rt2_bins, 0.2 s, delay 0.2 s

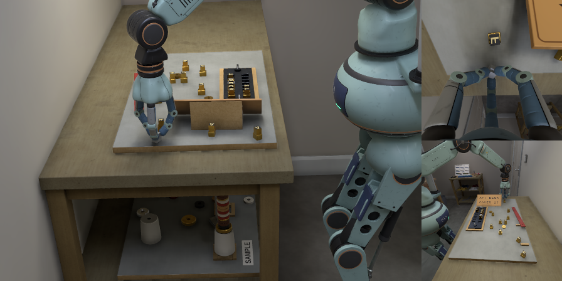R 573 280 47, 1 1 -100, -85 53 0, 12, tips 0 -13 146, 13 7 147, -12 6 147. Base. Camera 390 1538 722, 4 -87 -49, -100 -2 -4

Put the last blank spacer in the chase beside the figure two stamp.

0 126 125 155 128 128 124 255 128 128 128 128 128 128 128 128 128 128 128 128
